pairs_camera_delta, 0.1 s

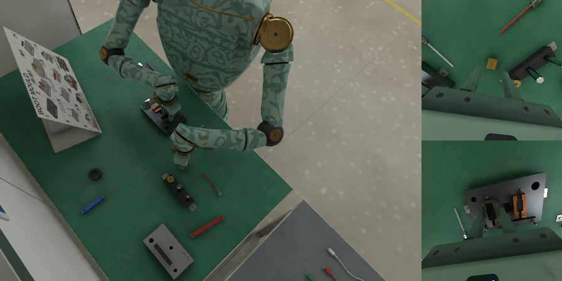R -178 -106 1249, -10 42 90, -68 -69 24, 32. L -102 74 1151, -9 41 91, -23 88 -42, 46. Base. Camera 1162, 10 -42 -90

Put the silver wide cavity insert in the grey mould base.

R: position x=+0 y=+0 z=+2 grip=-10 | base forward=+0 left=+0 turn_left=+0.0
